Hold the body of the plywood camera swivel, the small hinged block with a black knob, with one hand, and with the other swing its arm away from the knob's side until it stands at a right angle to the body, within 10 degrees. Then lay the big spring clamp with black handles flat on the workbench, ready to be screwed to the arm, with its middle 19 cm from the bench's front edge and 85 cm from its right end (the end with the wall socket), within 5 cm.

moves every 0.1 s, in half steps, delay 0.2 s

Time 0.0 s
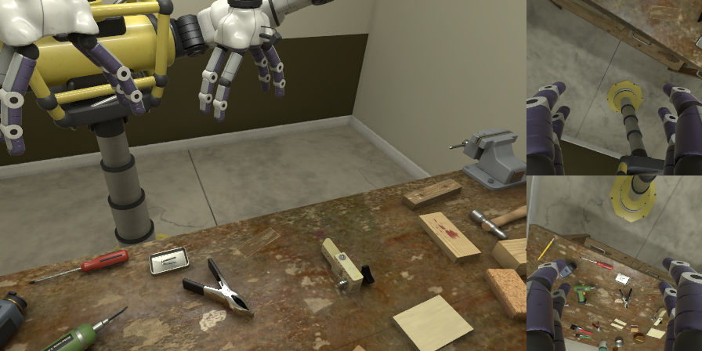C536 R410579406500600500570500571202t529383735i529616735m471616735r471384735e300523373 L490597478500600500430500428202t529617735i529383735m471383735r471617735e554534575

hold
Re505510494
Re512526487
Re516538482
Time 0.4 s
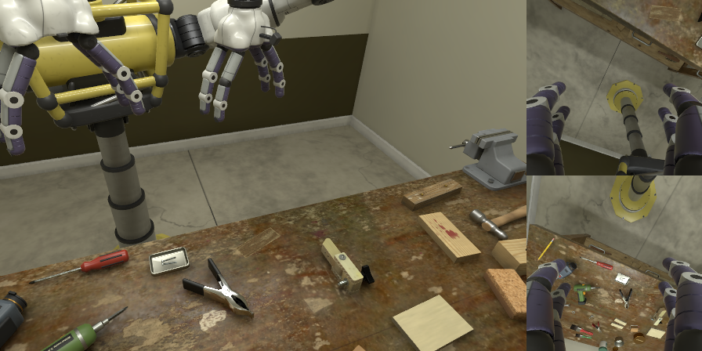C536 R410579406500600500570500571202t529383735i529616735m471616735r471384735e300523373 L490597478500600500430500428202t529617735i529383735m471383735r471617734e554534575

Re519542482
Re523540483
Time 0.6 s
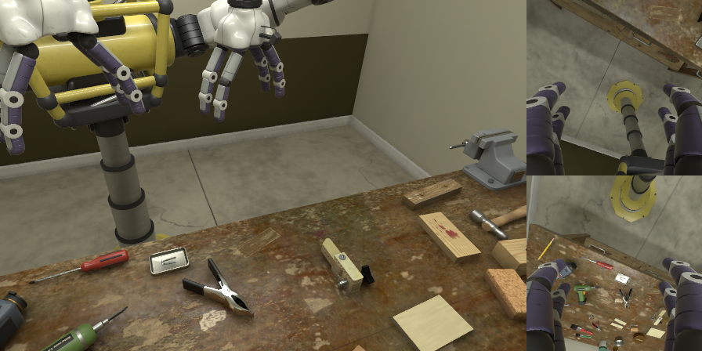C536 R410579406501600500570500571202t529383735i529616735m471616735r471384735e301526372 L490597478500600500430500428202t529617735i529383735m471383735r471617734e554534575

Re523540483
Re525540485
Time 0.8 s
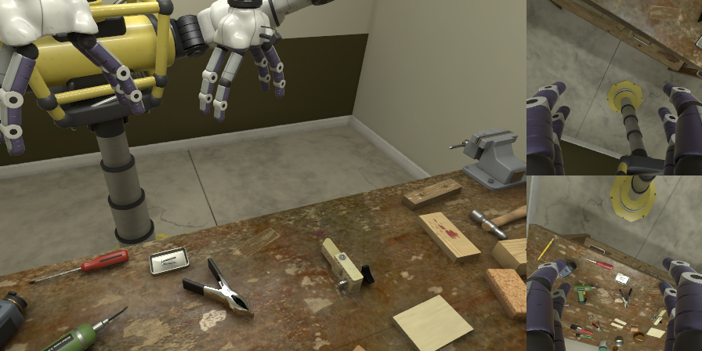C536 R410579406501600500570500571202t529383735i529616735m471616735r471384735e303530370 L490597478500600500430500428202t529617735i529383735m471383735r471617734e554534575

R513506501497500500500t500509500i500491500m500491500r500509500 L507502490t500490500i500509500m500509500r500490500
R543518501493502496500t500512500i500488500m500488500r500512500 L521508462497504497500t500488500i500512500m500512500r500488500
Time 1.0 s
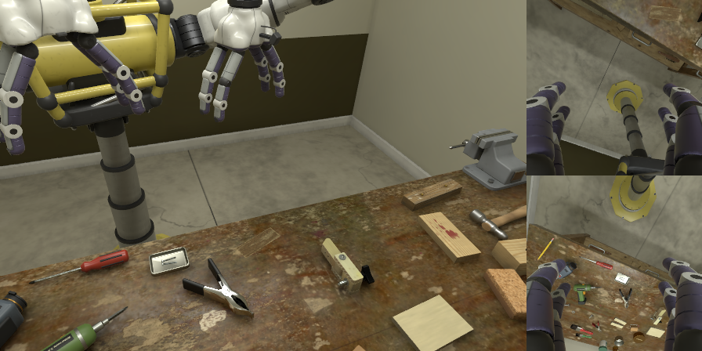C536 R410579406501600500570500571202t529383735i529616735m471616735r471384735e306537367 L490597478500600500430500428202t529617735i529383735m471383735r471617734e554534575

R572528498487504491500t500511500i500489500m500489500r500511500e540492510 L537514436494508497500t500489500i500511500m500511500r500489500
R589534498482504487500t500508499i500490499m500490499r500511499e549490512 L545518419493510496500t500493500i500511500m500511500r500489500
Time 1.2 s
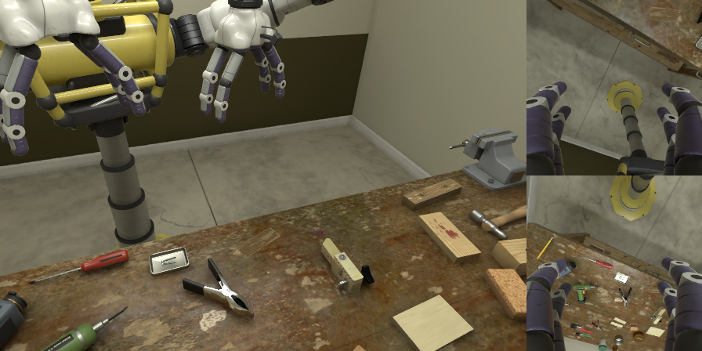C536 R412580406502600499570500571196t529389735i529611735m471611735r471389735e307538367 L491598476500600500430500429196t529611735i529389735m471389735r471611735e554534575

R596536499481504485500t500505500i500489500m500489500r500511500e553492513 L549516412491508495500t500495500i500511500m500511500r500489500
R595536500481504482500t500505500i500489500m500489500r500511500 L546516415491508495500t500495500i500511500m500511500r500489500
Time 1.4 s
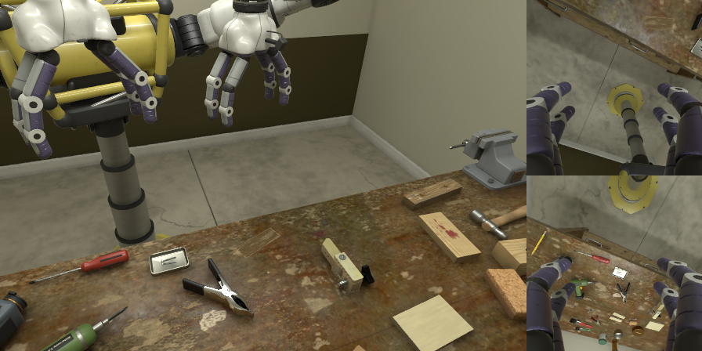C536 R421583405505600493572501570182t529396735i529604735m471604735r471396735e312537368 L496599468501600498427499431183t529604735i529396735m471396735r471604735e554535571

R596536499481504480500t500506500i500488500m500488500r500512500 L547518413490510493500t500494500i500511500m500511500r500489500e494508462
R598536497481504480500t500508500i500489500m500489500r500511500 L550520410488510492500t500492500i500511500m500511500r500489500e494508462
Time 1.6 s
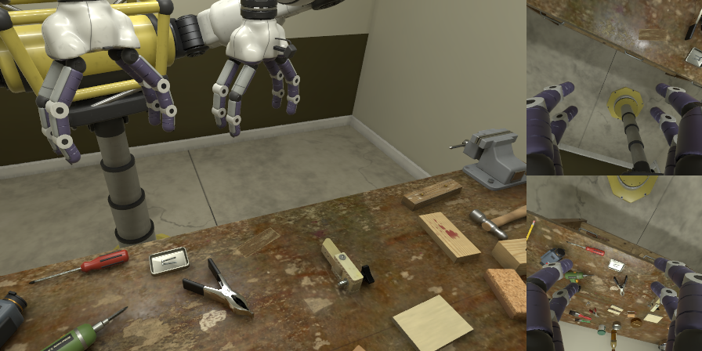C536 R431587405508599487573503568171t529400735i529596735m471596735r471404735e319536369 L501601459502600496425499434171t529600735i529404735m471404735r471596735e554537566

R598538497479504481500t500508500i500489500m500489500r500511500 L550518410488508492500t500492500i500511500m500511500r500489500e494510462
R599538499479504481500t500509500i500488500m500488500r500512500 L550518413488508492500t500492500i500511500m500511500r500489500e494512462
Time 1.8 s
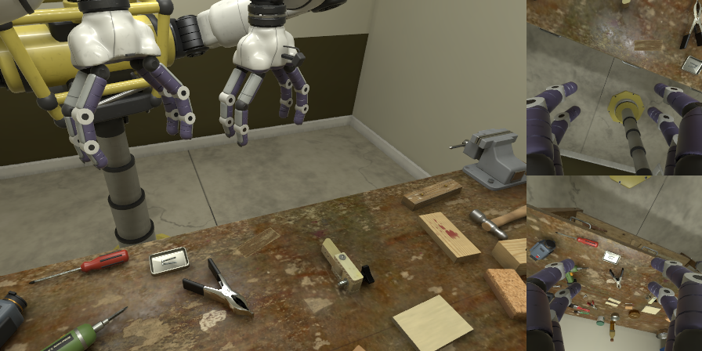C536 R442591404514597480574503567159t529404735i529589735m471589735r471411735e325537371 L506603449503600494422499437161t529596735i529410735m471410735r471590735e553538561

R596538499481502480500t500509500i500488500m500488500r500512500 L549520415488508492500t500492500i500511500m500511500r500489500e494514465
R596538499481502480500t500509500i500488500m500488500r500512500 L547518413486510492500t500491500i500511500m500511500r500489500e494514465
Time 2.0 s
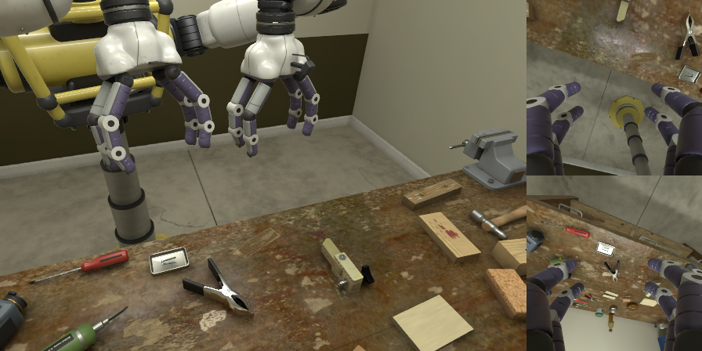C536 R453595404518594473576505565148t529409735i529583735m471583735r471418735e332537373 L512605439504600492420499439148t529591735i529417735m471417735r471583735e552539555

R596538496481502480500t500509500i500488500m500488500r500512500 L547520413486510492500t500490500i500511500m500511500r500488500e494516465
R596538496481502480500t500510500i500488500m500488500r500512500 L549520415488508492500t500490500i500512500m500512500r500488500e491516462
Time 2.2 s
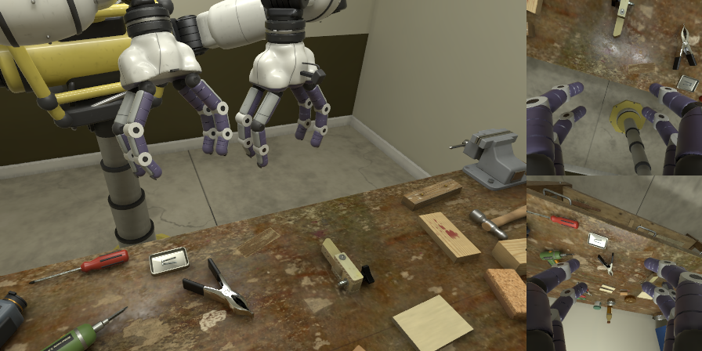C536 R463599403523591466577505564134t529415735i529575735m471575735r471425735e339537376 L517607430506599489418499442136t529586735i529424735m471424735r471576735e551540550

R595540498481502480500t500510500i500488500m500488500r500512500 L549522412488508492500t500490500i500512500m500512500r500488500e490518461
R599542499479502481500t500510500i500488500m500488500r500512500 L543520409488508492500t500491500i500512500m500512500r500488500e487516458
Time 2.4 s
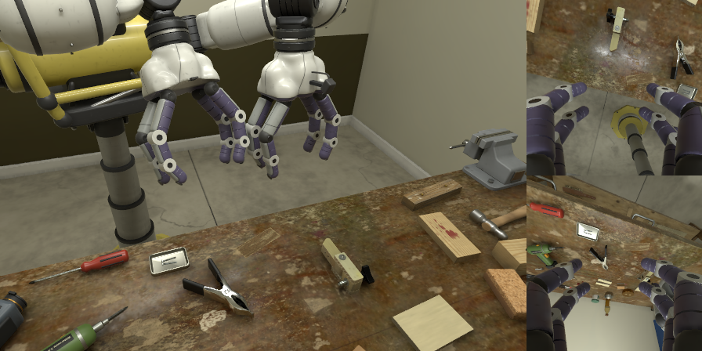C536 R474603402527587460578505562121t529421735i529568735m471563735r471433735e346538379 L523609420507599486416498446123t529579735i529430735m471430735r471567735e550542545

R600538500478502482500t500510500i500488500m500490500r500512500 L537520412488508489500t500491500i500512500m500512500r500487500e484514453
R603538497481504482500t500511500i500488500m500497501r500512500 L539522411488508486500t500489500i500512500m500512500r500488500e481512453
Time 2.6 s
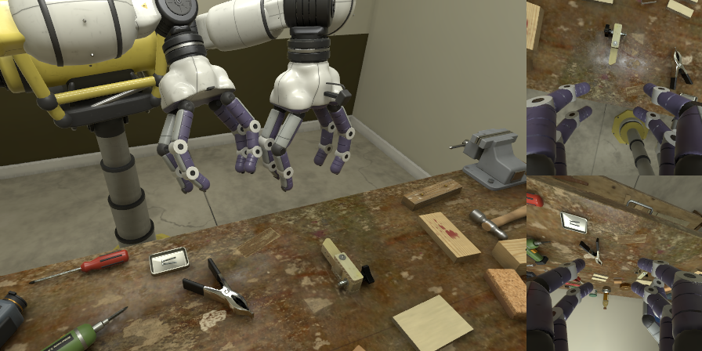C536 R484608401532583454579503561107t529428735i529561735m471549734r471440735e353540381 L529611411506598483414497449109t529573735i529438735m471438735r471555735e549545541

R599540493481504482500t500512500i500488500m500498501r500512500 L543524412488508486500t500488500i500512500m500512500r500487500e481514455
R599544493479504481500t500512500i500489500r500511500 L546524412488510489500t500488500i500513500m500512500r500487500e481518455
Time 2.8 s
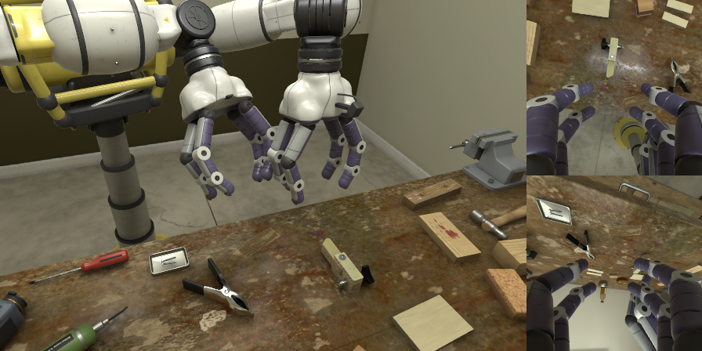C536 R495612401535577447581504559093t529434735i529553735m471541734r471447735e361542386 L533614401507598480413497452097t529567735i529445735m471445735r471546735e547547535

R595542495479502481500t500512500i500495500r500505500 L548526416487510491500t500488500i500513500m500513500r500488500
R592542495479502481500t500512500i500496500r500503500 L548526416487508491500t500487500i500513500m500513500r500494500
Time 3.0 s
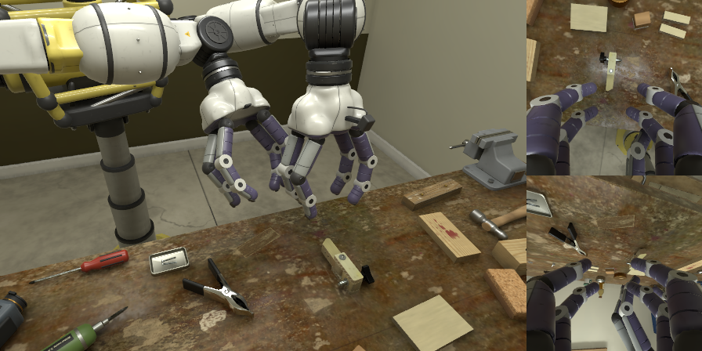C536 R505616400537572442582504557078t529442735i529546735m471541735r471454735e369545391 L538616391509597478411498455081t529559735i529452735m471452735r471538735e544549528

R587542491481500482500t500507500i500499500 L545526419488508489500t500487500i500513500m500513500r500496500
R580540490482500484500t500504499i500491498m500492498r500509498 L541526426490506491500t500487500i500506500m500506500
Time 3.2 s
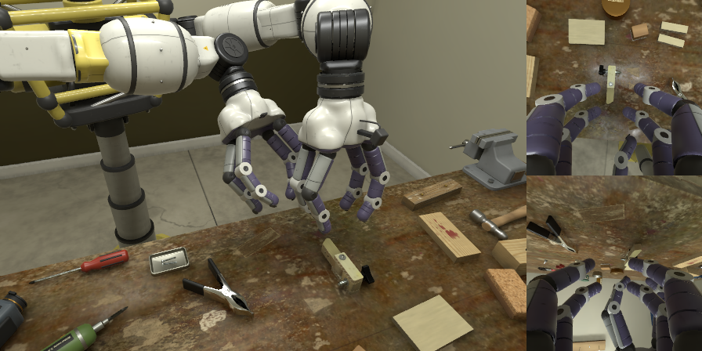C536 R516620399540566436584503555067t529450735i529542735m471541735r471458735e377548396 L543619382509596475409498458066t529551735i529460735m471460735r471531735e542551522

R572536490484500485500t500503500i500499500m500500499r500501500e546534542 L537524433490504493500t500487500i500506500m500506500
R566534490485500486500t500506499i500493498m500493498r500507498 L533526441t500492500i500501500m500501500
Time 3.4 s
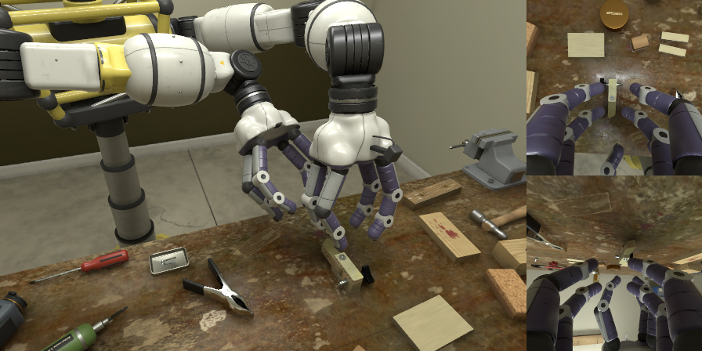C536 R525625397542560431584503554061t529455735i529541735m471541735r471459735e385553402 L548622374510596472408499461049t529543735i529468735m471468735r471529735e538554516

R556532486491498489500t500502500i500504501m500504501r500496501 L528528449494500495500t500495498i500510497m500511497r500492497
R543532483495496493500t500502500 L521530457t500497500i500501500m500502500r500500499
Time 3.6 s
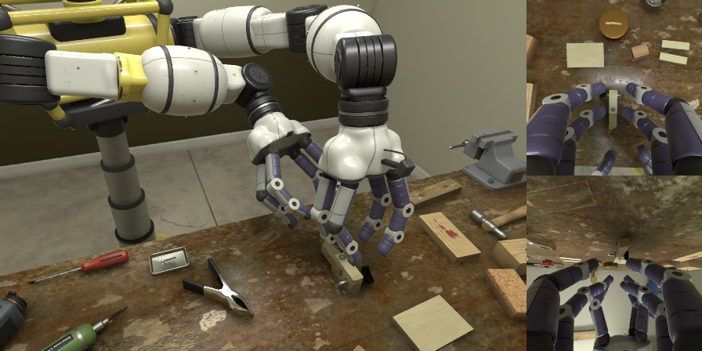C536 R533628396543554428585502552056t529456734i529538734m471538734r471462734e391557407 L552625367510595470407499463039t529534735i529470735m471470735r471528735e535558510

R530526482 L516526471t500494499i500507498m500507498r500494498
R517514491 L509516487t500488497i500513496m500513496r500487496
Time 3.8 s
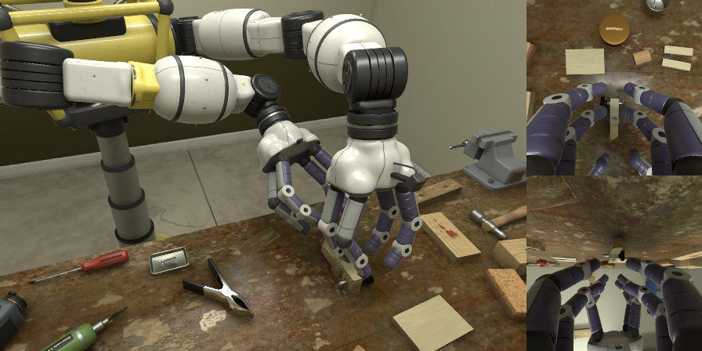C536 R539632395544551426586501552053t529459734i529538734m471538734r471462734e395562412 L555628362510595470407499463032t529532734i529474734m471474734r471525734e531560505

Lt500498500i500497501m500497501r500503501
L499496499i500493502m500493502
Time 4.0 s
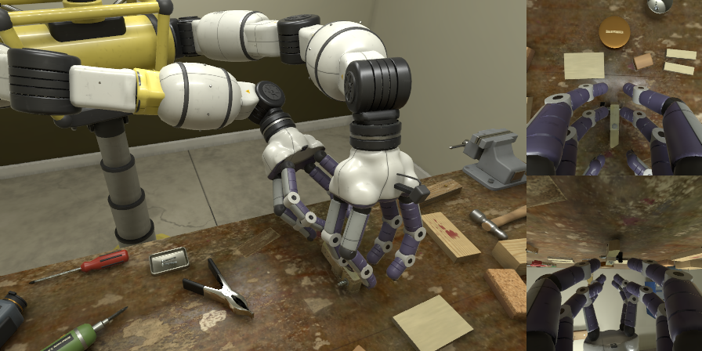C536 R542634393545551426585501552055t529459734i529541735m471540735r471460735e397565413 L556631359511595470407499463027t529528734i529476733m471476733r471524733e528562501

R499498499 Lt500505502
hold
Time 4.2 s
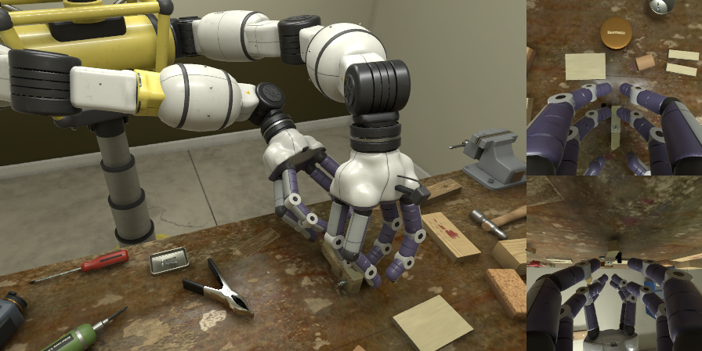C536 R542634393545550426585500553055t529460734i529541735m471540735r471459735e397565413 L557631359512594469407500463021t529525733i529479733m471479733r471521732e529563501

hold
R501500499
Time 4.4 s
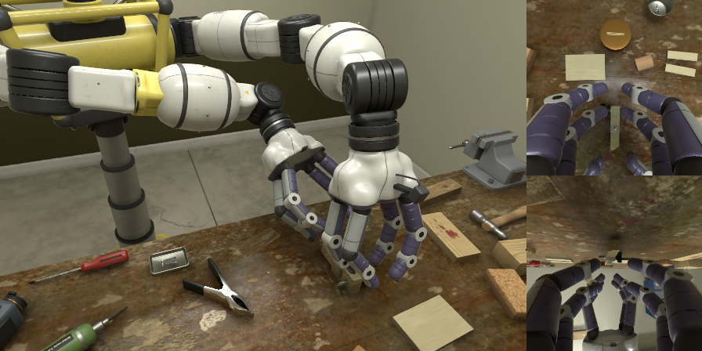C536 R542634393546550427585500553055t529460734i529541735m471540735r471459735e396565413 L556631359513594468407500463030t529528734i529473734m471473734r471527734e529563502

L500500500
hold
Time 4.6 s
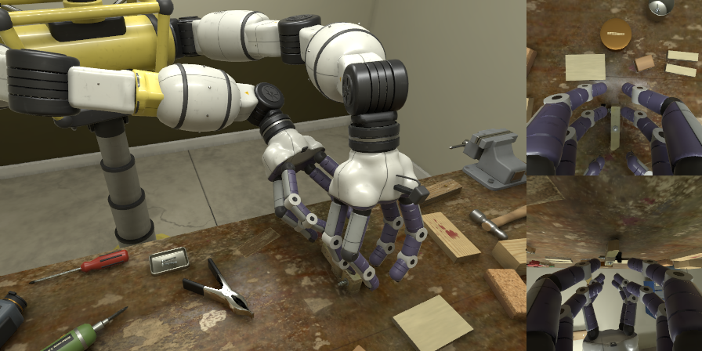C536 R542634393546550427585500553055t529460734i529541735m471540735r471459735e396565413 L557631359513594468407500463030t529528734i529472734m471472734r471528734e529563502

hold
hold
